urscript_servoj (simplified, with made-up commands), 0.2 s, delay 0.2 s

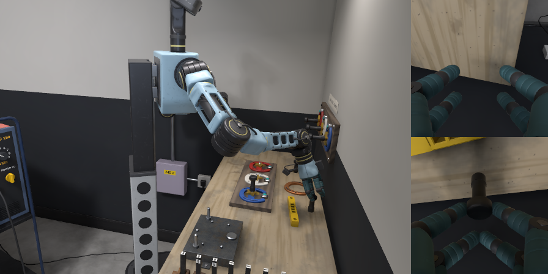R joints 14 57 -30 98 33 -71 -25, 495 -419 88, 34 -26 -90, 60 80 0, 23, tips 19 -19 130, 19 20 131, -19 6 127, -19 -6 127. L joints -11 31 -7 125 18 -86 -7, 422 278 111, 39 5 -92, -81 50 -32, 44, tips 19 30 131, 19 -30 131, -19 -30 131, -19 30 131. Torso joints 824. Base. Camera -154 -1258 609, 24 92 -30, 97 -25 3
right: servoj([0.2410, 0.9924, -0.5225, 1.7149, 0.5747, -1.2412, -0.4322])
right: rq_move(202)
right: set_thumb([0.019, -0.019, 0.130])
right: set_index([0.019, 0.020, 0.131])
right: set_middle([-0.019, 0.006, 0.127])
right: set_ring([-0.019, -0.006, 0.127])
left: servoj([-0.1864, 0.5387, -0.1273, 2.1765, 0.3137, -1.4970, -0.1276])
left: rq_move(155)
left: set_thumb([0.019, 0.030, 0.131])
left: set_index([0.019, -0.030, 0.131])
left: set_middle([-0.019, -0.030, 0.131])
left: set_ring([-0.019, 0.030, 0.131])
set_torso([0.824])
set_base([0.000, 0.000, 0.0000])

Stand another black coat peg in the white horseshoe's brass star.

right: servoj([0.2400, 1.0331, -0.5548, 2.0747, 0.6088, -1.4201, -0.4411])
right: rq_move(235)
right: set_thumb([0.019, -0.007, 0.126])
right: set_index([0.019, 0.000, 0.124])
right: set_middle([-0.019, 0.002, 0.125])
right: set_ring([-0.019, -0.002, 0.125])
left: servoj([-0.1859, 0.5385, -0.1277, 2.1752, 0.3137, -1.4964, -0.1278])
left: rq_move(156)
set_base([0.000, 0.000, 0.0002])
